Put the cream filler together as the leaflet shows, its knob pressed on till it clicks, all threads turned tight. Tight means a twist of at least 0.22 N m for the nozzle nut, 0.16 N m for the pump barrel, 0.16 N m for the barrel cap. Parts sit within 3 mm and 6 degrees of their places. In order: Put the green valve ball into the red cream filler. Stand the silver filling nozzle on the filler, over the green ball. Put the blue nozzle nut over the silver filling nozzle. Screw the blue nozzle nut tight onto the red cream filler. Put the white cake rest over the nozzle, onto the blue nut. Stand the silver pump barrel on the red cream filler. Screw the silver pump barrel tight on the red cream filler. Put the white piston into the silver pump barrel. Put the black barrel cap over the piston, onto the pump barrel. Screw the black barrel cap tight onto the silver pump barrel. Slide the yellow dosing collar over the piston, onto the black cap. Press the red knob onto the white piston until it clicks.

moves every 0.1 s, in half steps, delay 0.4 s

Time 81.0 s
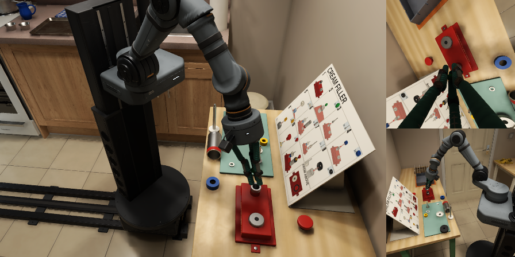C542 R542661376524593472403522488011e490552424

R499528486518526514500
R498538487510516510500
R500542490504508505500
R500540493
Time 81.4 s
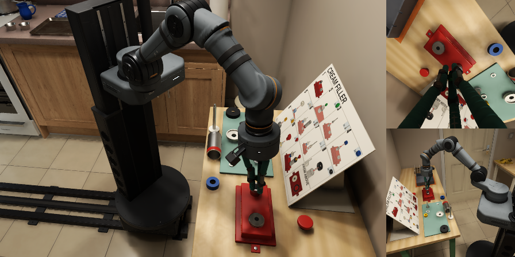C542 R543663371507600493402508519011e498562414

R500532497
R500524500500500500500
R502514499
R502508499500500500507
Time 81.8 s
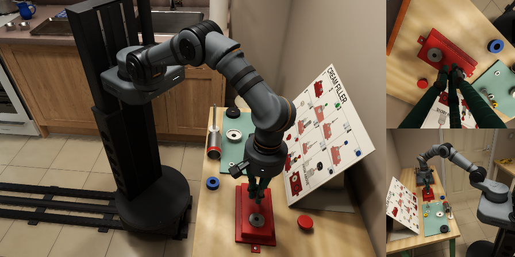C542 R543671369500600500404500530011e505574408

R500504500
hold
hold
hold
